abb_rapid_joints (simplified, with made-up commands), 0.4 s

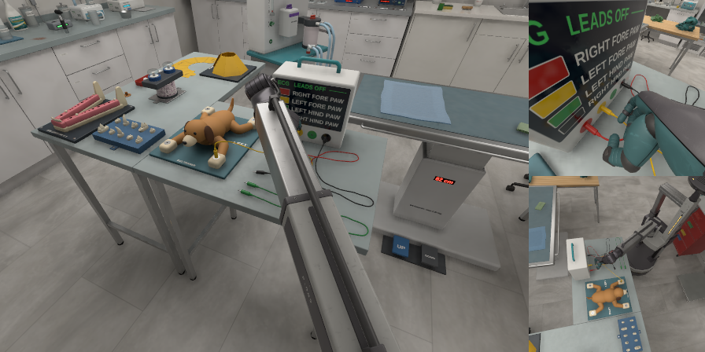R joints -13 103 263 -32 -92 122, 846 74 930, 49 12 -86, -19 -95 -24, 7, tips 17 29 104, 18 67 105, 6 36 87, -9 32 78, -18 32 70. Torso joints 451. Base. Camera 38 169 1438, 74 -2 -67, -3 -100 0
MoveAbsJ [-12.7,103.3,263.4,-31.8,-91.7,121.8], v10, fine, tool0;
g_MoveTo 7.3;
Set_thumb [17.4,29.2,104.3];
Set_index [17.5,67.1,105.4];
Set_middle [6.5,35.9,86.7];
Set_ring [-8.8,31.6,78.3];
Set_little [-18.1,32.1,70.0];
Set_torso [451.3];
Set_base [0.0,0.0,0.0];

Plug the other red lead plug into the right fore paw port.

MoveAbsJ [-11.1,106.4,226.6,-23.9,-92.2,105.3], v400, fine, tool0;
Set_thumb [17.5,28.3,104.2];
Set_index [17.3,67.3,105.3];
Set_middle [6.4,36.1,87.0];
Set_ring [-8.8,31.4,77.6];
Set_little [-17.8,32.2,70.7];
Set_base [0.2,0.0,0.0];
